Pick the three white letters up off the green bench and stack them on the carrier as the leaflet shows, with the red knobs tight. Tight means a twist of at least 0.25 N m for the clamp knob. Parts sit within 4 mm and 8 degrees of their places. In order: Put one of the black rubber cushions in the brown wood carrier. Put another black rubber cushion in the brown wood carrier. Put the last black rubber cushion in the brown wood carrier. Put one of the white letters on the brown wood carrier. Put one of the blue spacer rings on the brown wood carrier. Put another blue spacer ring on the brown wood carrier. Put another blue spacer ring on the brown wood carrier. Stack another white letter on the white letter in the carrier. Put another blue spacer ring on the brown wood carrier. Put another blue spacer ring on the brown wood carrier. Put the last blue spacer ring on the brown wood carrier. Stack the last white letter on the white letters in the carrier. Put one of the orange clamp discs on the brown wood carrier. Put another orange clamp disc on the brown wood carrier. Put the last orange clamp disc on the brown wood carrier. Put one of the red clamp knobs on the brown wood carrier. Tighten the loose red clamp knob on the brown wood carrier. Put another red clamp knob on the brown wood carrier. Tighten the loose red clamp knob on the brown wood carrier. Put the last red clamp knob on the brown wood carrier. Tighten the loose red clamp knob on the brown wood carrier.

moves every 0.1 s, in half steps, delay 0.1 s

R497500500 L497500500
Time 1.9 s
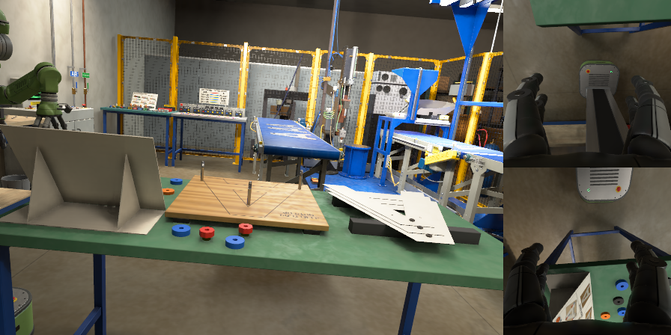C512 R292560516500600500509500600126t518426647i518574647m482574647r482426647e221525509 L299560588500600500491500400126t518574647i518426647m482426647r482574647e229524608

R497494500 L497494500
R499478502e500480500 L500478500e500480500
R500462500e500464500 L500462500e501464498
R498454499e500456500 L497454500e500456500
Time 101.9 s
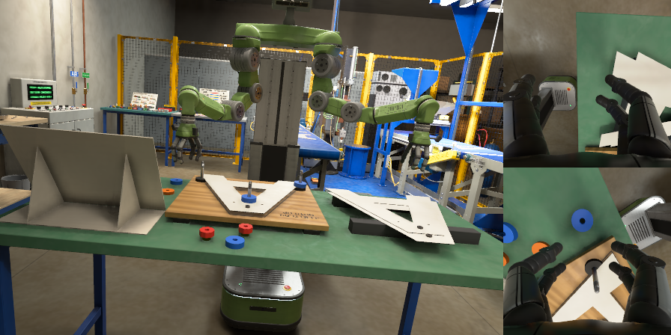C512 R434572593500600500555500583071t519456646i518544646m482544646r482456646e476521656 L681559603500600500499500400102t517535651i518417642m482417642r482523647e620510648

R462550516500496503500
R481536508
R495518503
hold
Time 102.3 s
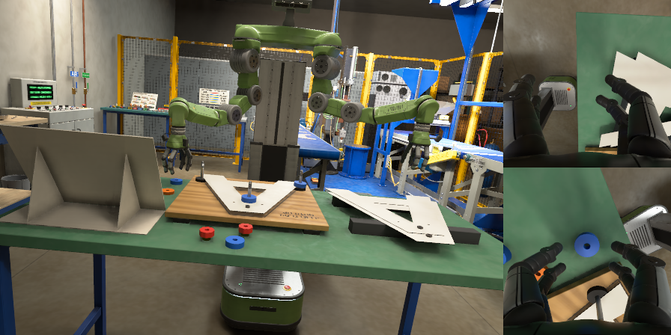C512 R426584596500600501552499585071t519456646i518544646m482544646r482456646e474525656 L681559603500600500499500400102t517535651i518417642m482417642r482523647e620510648

R500500503
hold
hold
hold
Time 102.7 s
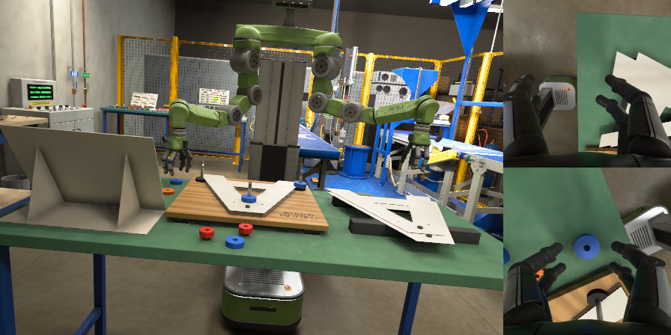C512 R426585597500600500552500585071t519456646i518544646m482544646r482456646e474526656 L681559603500600500499500400102t517535651i518417642m482417642r482523647e620510648

R499510502t500506500i500494500m500494500r500506500
R499522502t500512500i500488500m500489500r500511500
R499536502t500512500i500488500m500488500r500512500
R499546502t500512500i500488500m500488500r500512500
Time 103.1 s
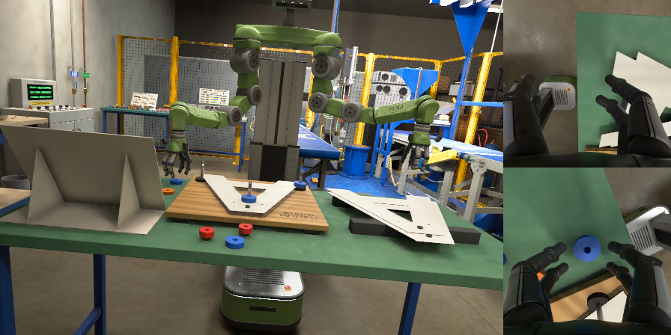C512 R426588596500600500552500585056t519464646i518536646m482537646r482463647e474526656 L681559603500600500499500400102t517535651i518417642m482417642r482523647e620510647

R499540502t500510500i500489500m500488500r500512500
R499528502t500502500i500496500m500496500r500504500
R500514503t500506499i500489498m500489498r500511498
R500504503t500499500i500497500m500501500r500503500
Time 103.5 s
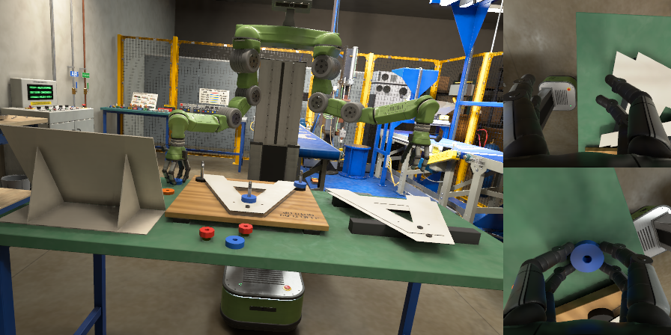C512 R426596596500600501552500585037t519473646i518526646m482527646r482474646e474529656 L681559603500600500499500400102t517535651i518417642m482417642r482523647e620510648

Rt500503500i500496499m500495499r500505499
Rt500508498i500489497m500488497r500512497
Rt500514496i500482494m500480494r500519494
Ri500482494r500519494
hold
Rt499511496m500483494
